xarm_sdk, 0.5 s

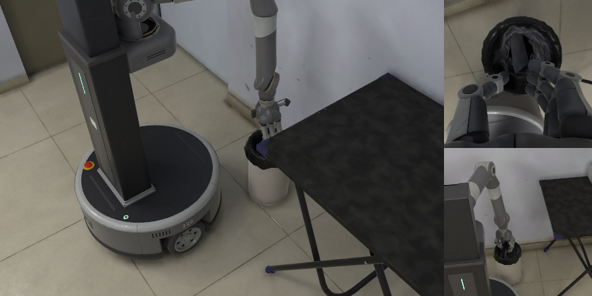R 459 -211 353, 4 -2 -100, -26 -96 1, 36, tips 0 -31 176, 30 29 178, 0 29 178, -30 29 178. Camera -508 -1282 1720, 40 58 -71, 81 -59 -2
arm.set_servo_cartesian([459.1, -211.5, 353.1, 179.6, -2.7, -15.2])
arm.set_gripper_position(201)
arm.move_thumb(0.0, -30.5, 175.6)
arm.move_index(30.3, 29.0, 178.1)
arm.move_middle(0.0, 28.8, 178.3)
arm.move_ring(-30.3, 28.6, 178.0)

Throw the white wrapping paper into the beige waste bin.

arm.set_servo_cartesian([452.0, -209.6, 391.8, 177.7, -10.6, -15.0])
arm.set_gripper_position(242)
arm.move_thumb(0.0, -34.9, 175.7)
arm.move_index(30.3, 32.0, 178.1)
arm.move_middle(0.0, 32.8, 178.3)
arm.move_ring(-30.3, 33.1, 178.0)
